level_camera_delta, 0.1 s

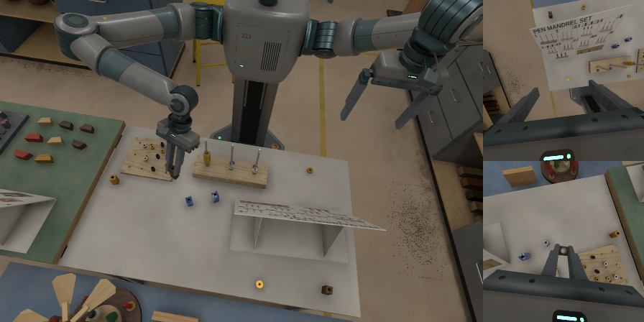R -179 768 425, -20 92 -34, -86 0 52, 21. L 360 469 424, 0 100 0, -99 0 15, 128. Base. Camera 1756, 6 85 52, 100 -7 0

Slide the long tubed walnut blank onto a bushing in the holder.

R566470507500491500479 L500500500500500500500 B500500500
